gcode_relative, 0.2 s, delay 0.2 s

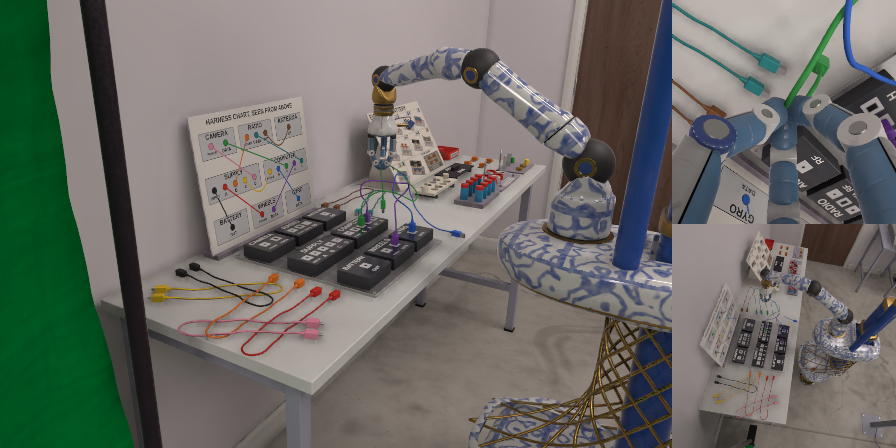R 643 -100 968, 0 0 -100, -35 94 0, 0, tips 0 -4 148, 6 5 148, -6 3 148. Base. Camera -103 1365 1375, 49 -80 -34, -85 -53 0

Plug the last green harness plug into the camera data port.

G91 G1 X-4.4 Y-16.9 Z-0.1 A0.1 B-0.1 C-12.3 S39.1
